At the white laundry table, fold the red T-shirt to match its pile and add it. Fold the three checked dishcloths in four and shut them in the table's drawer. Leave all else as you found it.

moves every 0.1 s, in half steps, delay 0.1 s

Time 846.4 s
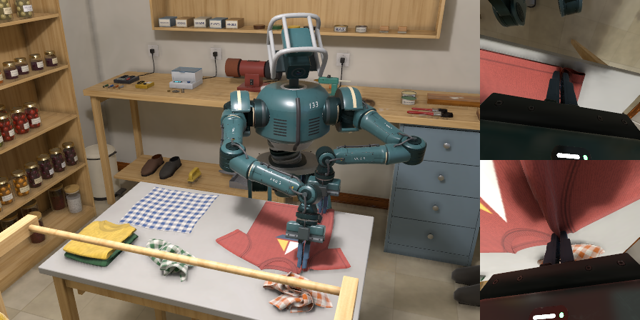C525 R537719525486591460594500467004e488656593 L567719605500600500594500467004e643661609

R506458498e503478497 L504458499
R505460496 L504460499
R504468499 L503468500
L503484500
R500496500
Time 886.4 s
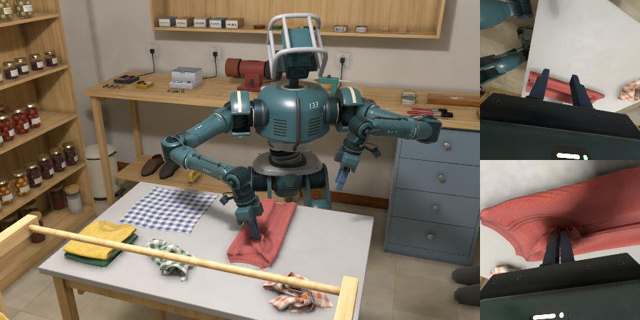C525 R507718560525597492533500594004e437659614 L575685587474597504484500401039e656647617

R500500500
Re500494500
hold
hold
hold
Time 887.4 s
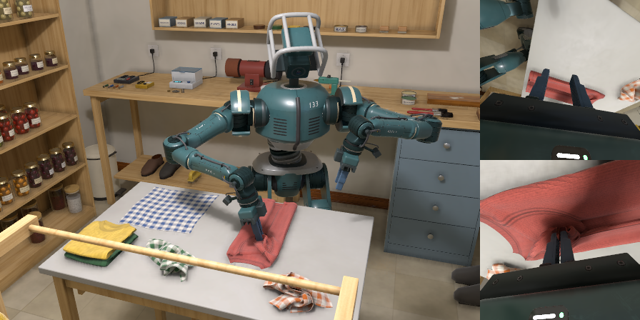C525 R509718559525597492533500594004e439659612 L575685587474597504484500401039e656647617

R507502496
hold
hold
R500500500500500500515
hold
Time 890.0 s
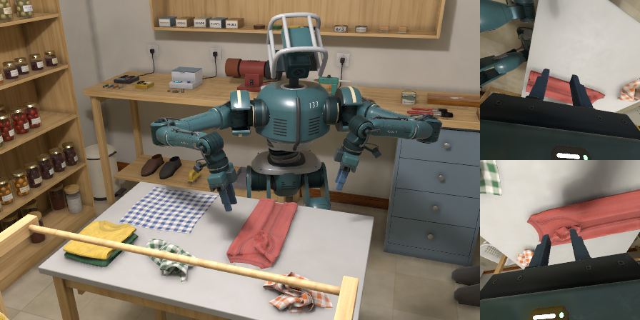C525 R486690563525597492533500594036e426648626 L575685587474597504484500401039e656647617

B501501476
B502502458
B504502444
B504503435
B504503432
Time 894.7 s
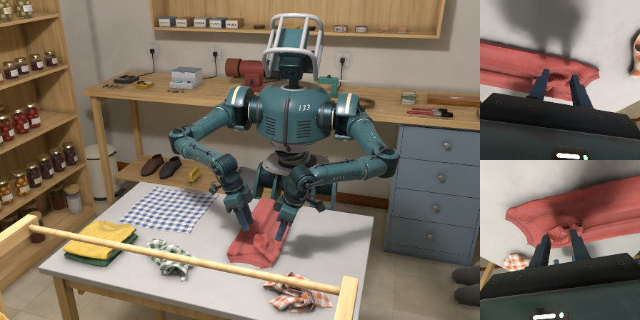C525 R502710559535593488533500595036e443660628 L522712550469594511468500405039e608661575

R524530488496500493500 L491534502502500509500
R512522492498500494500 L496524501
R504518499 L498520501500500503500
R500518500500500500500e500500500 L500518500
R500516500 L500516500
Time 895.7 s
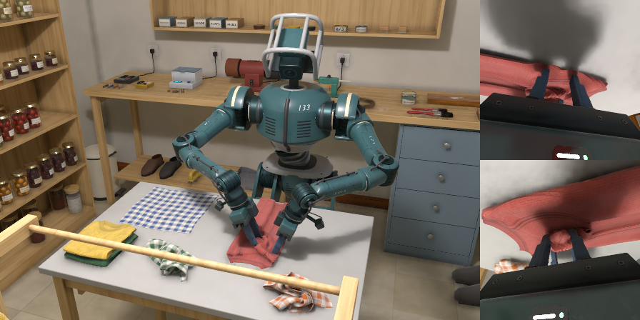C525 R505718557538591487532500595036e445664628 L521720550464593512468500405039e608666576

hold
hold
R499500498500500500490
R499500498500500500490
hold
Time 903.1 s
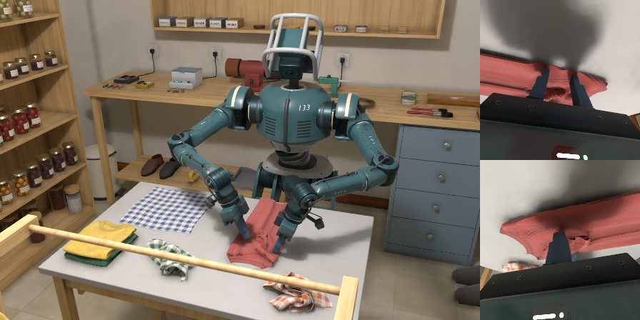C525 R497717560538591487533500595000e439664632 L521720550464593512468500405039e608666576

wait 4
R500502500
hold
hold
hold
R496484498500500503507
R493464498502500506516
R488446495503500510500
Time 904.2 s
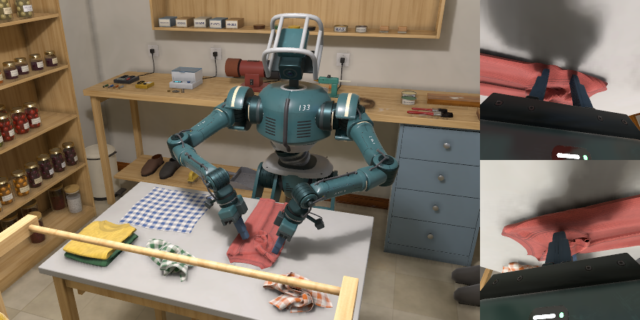C525 R496715560537592487532500595008e439662632 L521720550464593512468500405039e608666576

R482440494506500513523
R474440488506500516500
R470444481506500519525
R472458476506500516500e522456479
R475470477506500513500
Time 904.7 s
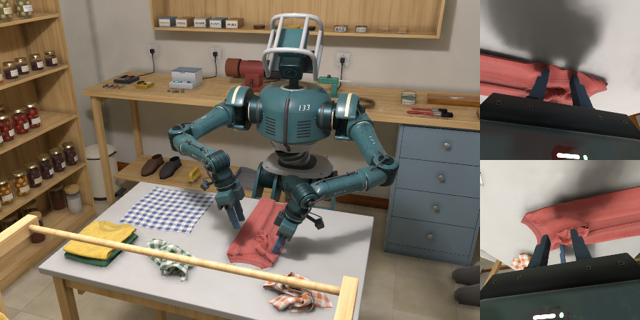C525 R490700557524597491532500595047e443651627 L521720550464593512468500405039e608666576

R484486487
hold
R499500498
hold
hold
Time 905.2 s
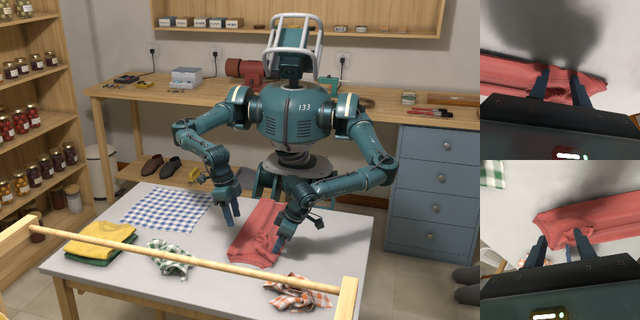C525 R488697554520598494532499595050e445649625 L521720550464593512468500405039e608665576

R510510502499500498500
R522522505498500494500
R534532506498500491500
R541538508495500488500
R547544510494500487500
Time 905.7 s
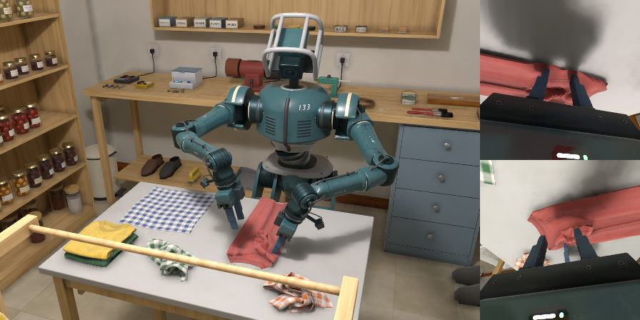C525 R493702555524597492532500595050e445654626 L521720550464593512468500405039e608665576

R550548510496500485500
R550546510496500485500
R546542508497500487500
R535534507497500490500
R528526505496500493500
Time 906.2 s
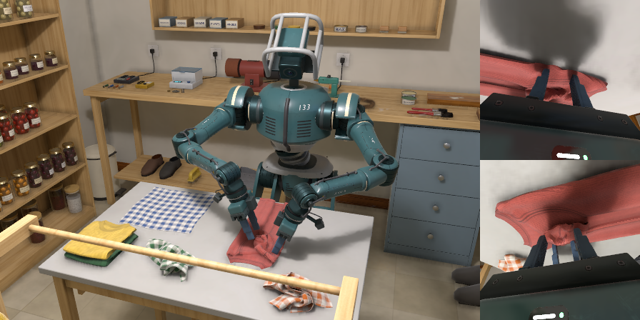C525 R506714558537592488532500595050e445663627 L521720550464593512468500405039e608665576

R514520504
R504518502
R499518498
R499516498
R500510500
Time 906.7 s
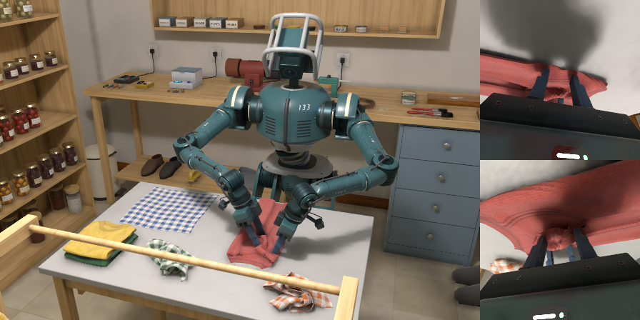C525 R508719558538591487532500595050e446666628 L521720550464593512468500405039e608665576

R500504500
hold
R500500500500500500490
R500500500500500500490
hold
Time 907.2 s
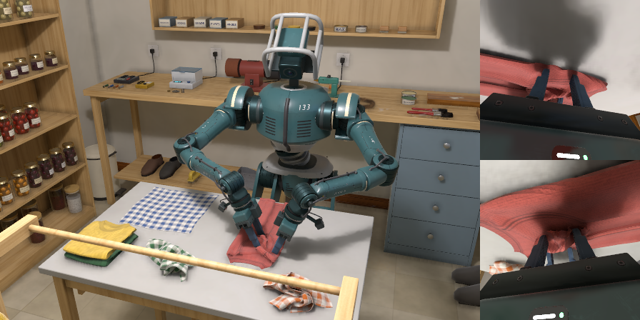C525 R508720558538591487532500595040e446666628 L521720550464593512468500405039e608665576

hold
R500500500500500500492
hold
hold
hold
R499502498502500499492
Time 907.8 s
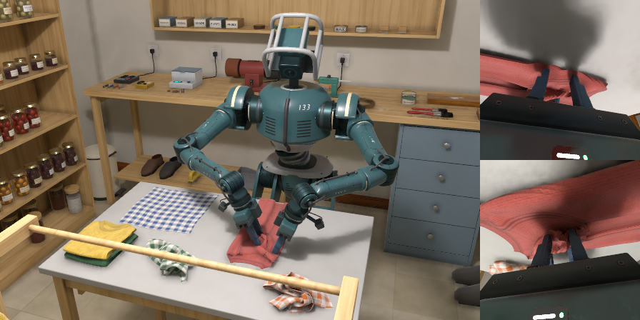C525 R508720558538591487532500595032e446666628 L521720550464593512468500405039e608665576

hold
R502500499500500500500
hold
R500500500
hold
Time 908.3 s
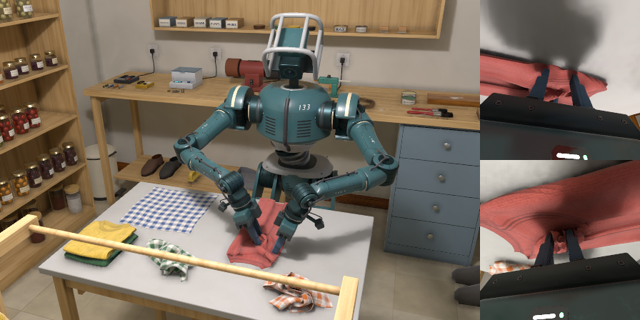C525 R508720558538591487532500595024e446666628 L521720550464593512468500405039e608665576

R500502500500500500492
hold
hold
hold
R500500500500500500493
hold
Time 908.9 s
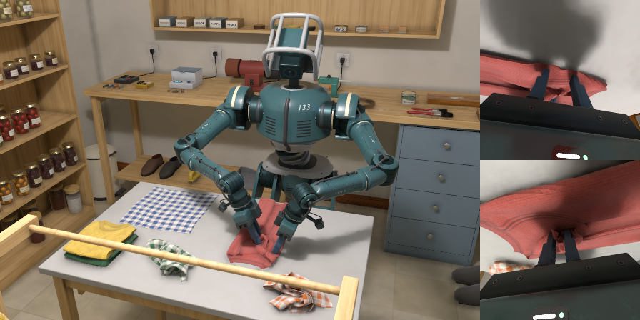C525 R508720558538591487532500595012e446666628 L521720550464593512468500405039e608665576

hold
hold
R499500498500500500495
hold
R500500500
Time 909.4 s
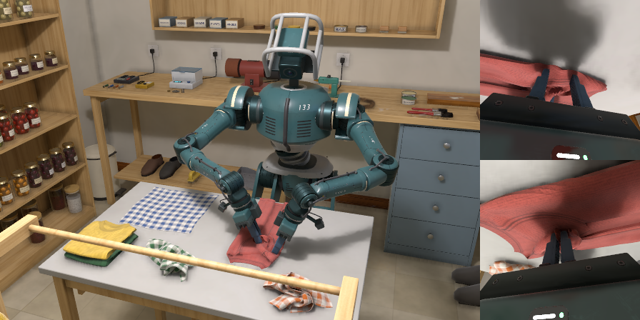C525 R508720558538591487532500595005e446666628 L521720550464593512468500405039e608665576

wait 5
R500496500
R497490500
R491484502e491486502
R485486504
R485490504
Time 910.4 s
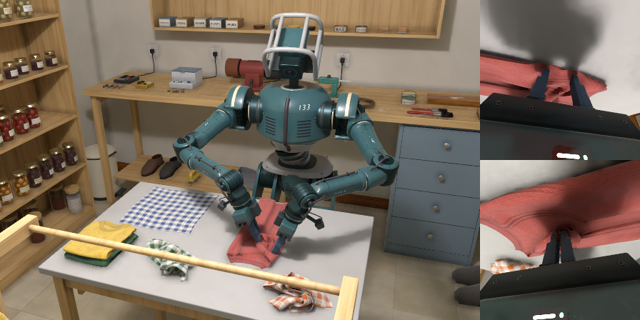C525 R507717559538591487532500595005e444664628 L521720550464593512468500405039e608665576

hold
hold
hold
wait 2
R491500505
R482500510
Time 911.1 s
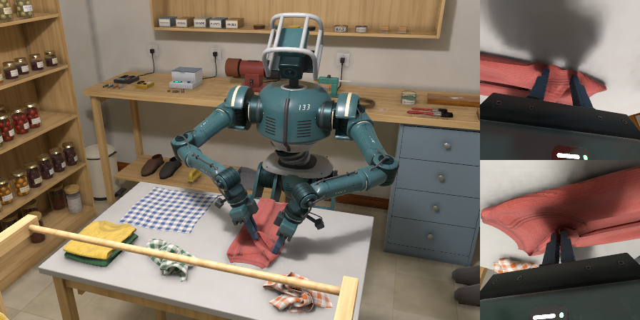C525 R505716559538591487532500595005e443664629 L521720550464593512468500405039e608665576

R479502510
R480504507
R480504507
R481502506
R487502503
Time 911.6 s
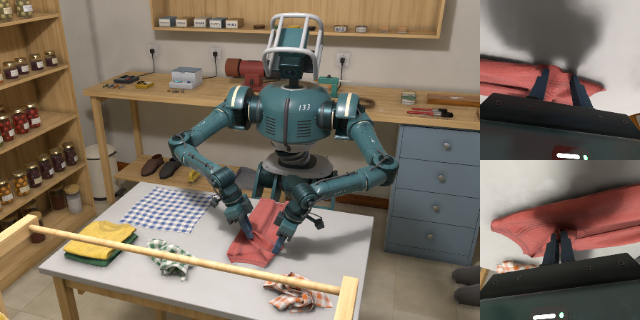C525 R500717562539591487532500595005e439664632 L521720550464593512468500405039e608666576

hold
hold
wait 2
L500488500500500500503
L500474500500500500505
L500466503
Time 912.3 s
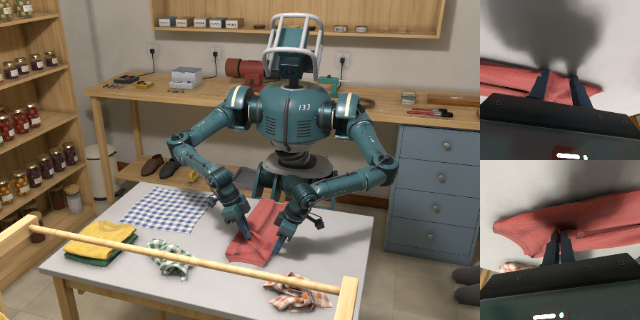C525 R499717562538591487532500595005e439665633 L521718550464593512468500405044e609664576

L501468507500500500504
L501478517e512484498
L499488527500500500504
L497494542
L496496554502500499504
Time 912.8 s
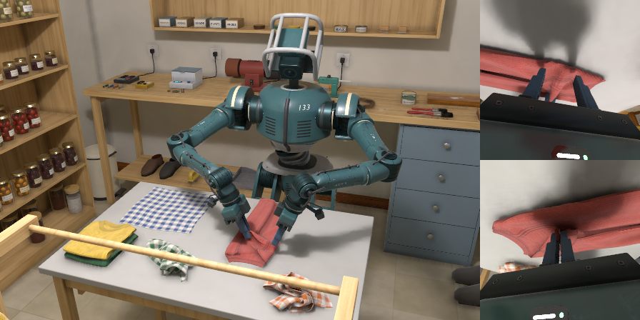C525 R499717562538591487532500595005e439665633 L521713555464593512468499405052e611662576

L495498559
L494500558500500500503
L494508558
L494516552
L494522536
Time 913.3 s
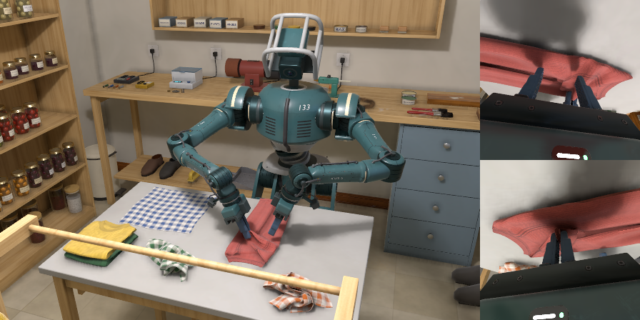C525 R499717562538591487532500595005e439665633 L519714571465593512468500405059e613663577

L497526521
L499528508
L501526502
R504502499 L507514496
R510502497 L515506496
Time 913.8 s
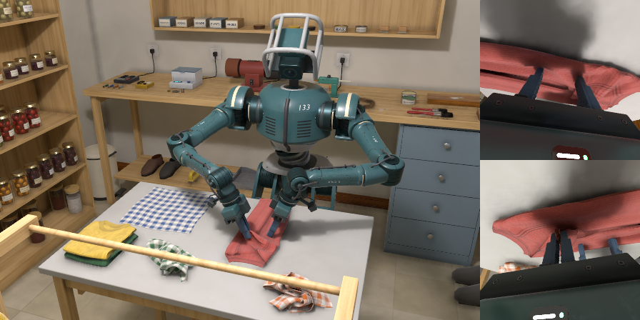C525 R499717562538591487532500595005e439665632 L519720574464593512468500405059e614666577

R515502496 L519502494
R515500496 L520502493e517492501
R516500494 L522502492
R516500494 L520500493
R518500493 L520500493
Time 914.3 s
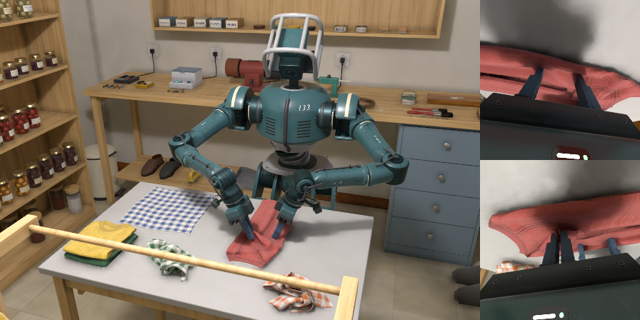C525 R503718560538591487532500595005e442665630 L524720572464593512468500405059e619665578

R516500494 L519502494
R512500495 L515502496
R507500496 L510502497
hold
hold
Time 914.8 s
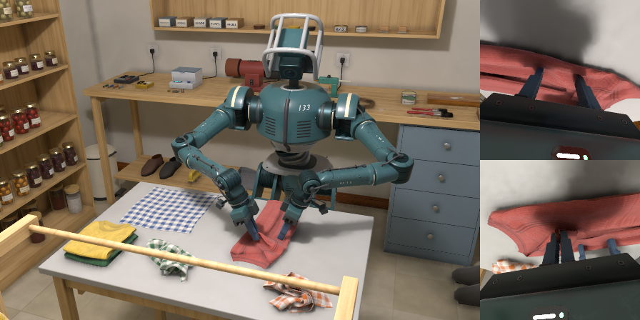C525 R506718559538591487532500595005e444665629 L528720571464593512468500405059e621665579

hold
R500502500500500500511 L503494497
R500504500500500500527 L506484498500500500490
L507466496499500498500
R501502502500500500530 L510452497499500496500
L513446497499500496500
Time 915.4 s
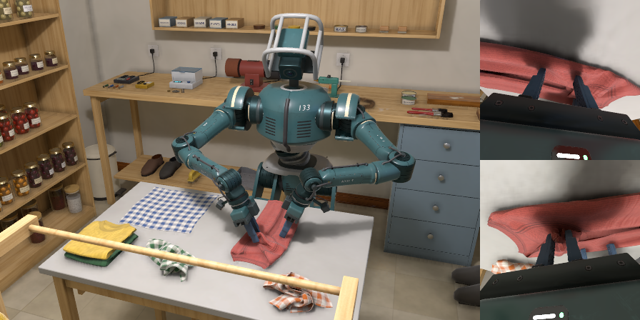C525 R506718559538591487532500595030e444666629 L529715570465593511468500405049e623662579

R500502500500500500514 L514446498499500496487
R499498498 L518446506498500491500
R498494501 L522444513497500487500
R493476504501500504500e496478498 L524444519496500485500e502458493
R484458503504500507500e493462495 L524442519494502487500
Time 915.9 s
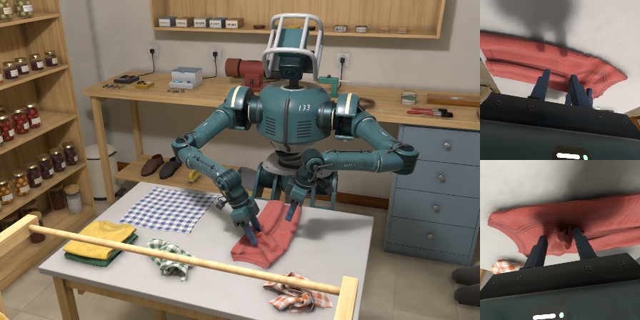C525 R506716560537592487532500595048e443664629 L535699572474596509468500405036e624653578

R480448504502500509500e493462495 L525442520497500487500
R480448504503500510492 L524444519497500487500
R483440501505500512500 L524442519497500487500
R487434498506500516500 L522446520497500487500
R486432496507500518500 L514468514498500491500
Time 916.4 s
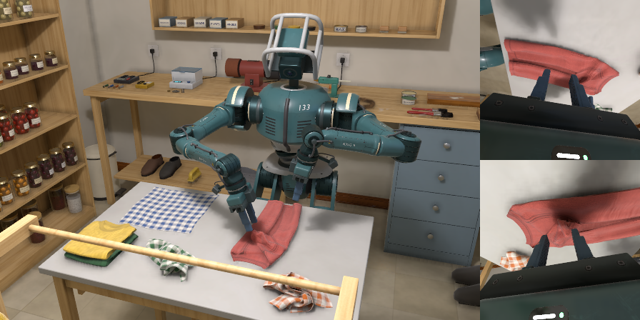C525 R501701560527596491533500595040e444653626 L541684577485599505468500405036e623644577

R485432495507500518500 L505490503
R485434495507500518500
R486438496504500517500
R492460499503500510500
hold
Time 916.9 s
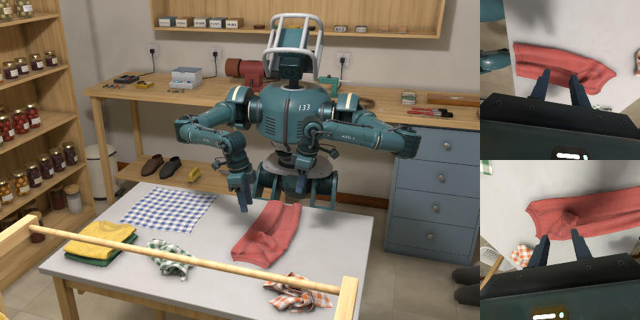C525 R497685559514599495533500595040e449642623 L542682578487599505468500405036e623643577

R500500500
hold
L499500498
R496504498 L493502485
R492506494499500498500 L484508469500500503500
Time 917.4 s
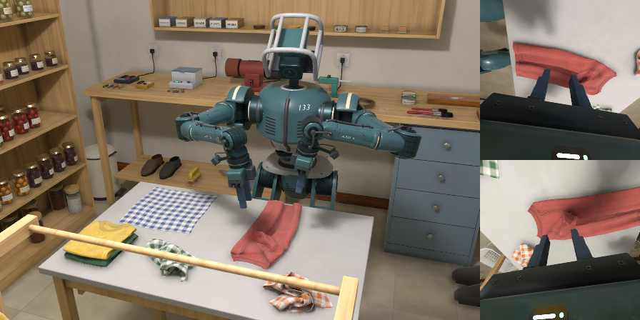C525 R497685559514599496533500595040e449642622 L541683576487599505468500405036e623643577

R487510490 L477514454
R485514489497500497500 L472518442501500504503
R484522487499500496500e492506506 L466524435501500504500
R483526486499500496500 L462530430501500504500e460512490
R483530483499500496500 L462534430501500504500e458506491
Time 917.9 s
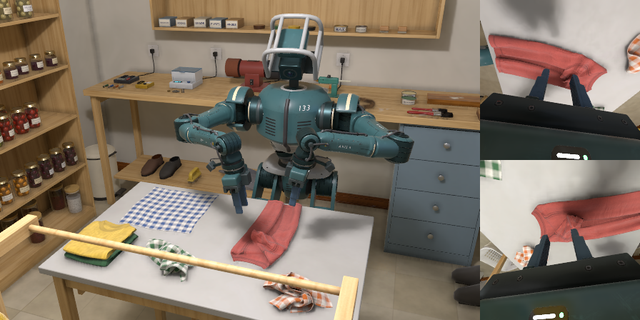C525 R493689556516598495533500595040e448644623 L533688561484598506467500405039e615647575

R484534482498500494500 L463536432501500504500
R485540479498500494500 L464542436500500506500
R485538476 L464544439500500506500
R486540478497500497500 L464546442500500506500
R489544478498500494500 L463548445501500504500
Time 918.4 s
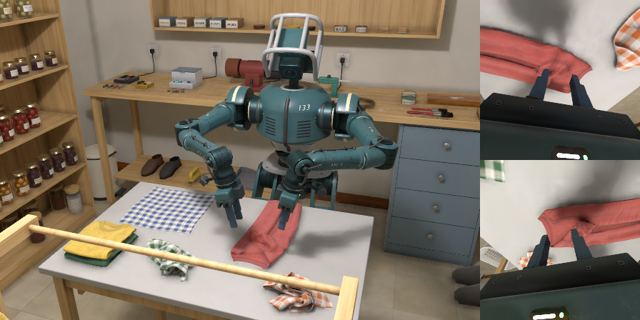C525 R489699550521598493533500595040e448650623 L523699545479598508467500406039e602651574

R489548475498500494500 L463550447501500504500
R491550474499500496500 L466552450500500506500
R491552474497500497500 L468552456500500506500
R492550475497500497500 L472550464501500504500
R493544480 L477544473501500504500
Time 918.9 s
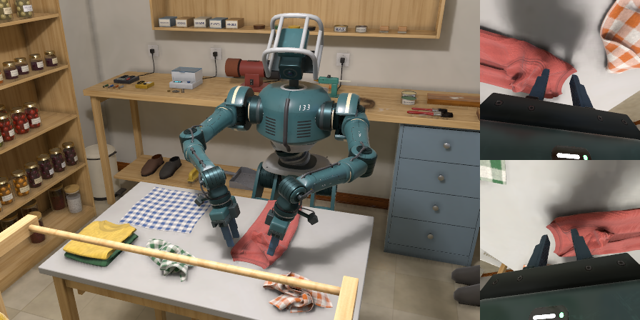C525 R486714543525596492532500595040e453657620 L514714532475596509467501406039e586658575

R496536483499500498500 L483536480
R498528491 L491526489
R497522497 L495522497
R500520500 L499522498
R500520500 L502520499
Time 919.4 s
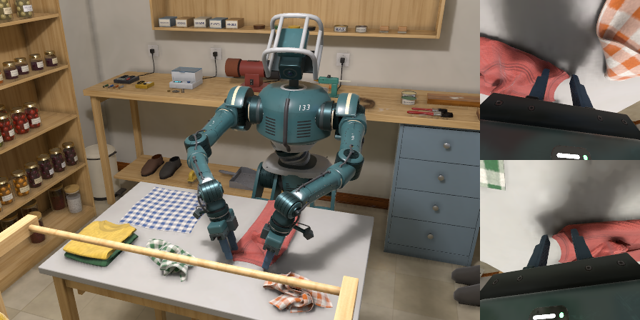C525 R486720541526596491532500595040e457661619 L512720530474596509467500406039e580661577

R500512500 L500512500
hold
hold
hold
R500504503500500500494 L503510503500500500492
R502504506500500500487 L502510506500500500490
